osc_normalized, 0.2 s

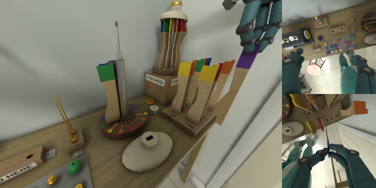R 348 -367 1054, -16 -8 -98, -1 -100 8, 0, tips 0 -8 145, 12 7 146, -12 7 146. L 340 322 1127, 1 -1 -100, 0 -100 1, 126, tips 0 75 145, 12 -74 147, -12 -74 147. Base. Head -19 27. Camera 194 -30 1055, 84 -29 -45, -32 -95 0

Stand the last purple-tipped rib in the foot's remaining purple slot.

[-0.059, 0.197, 0.010, -0.002, 0.017, -0.121, 1.00, 0.000, 0.000, 0.000, 0.000, 0.000, 0.000, 0.000, 0.000, 0.000, 0.000, 0.000, 0.000, 0.000, 0.000, 0.000, -1.00, 0.000, 0.000, 0.000, 0.000, 0.000, 0.000, 0.000, 0.000, 0.000, 0.000, 0.000, 0.000, 0.000, 0.000]
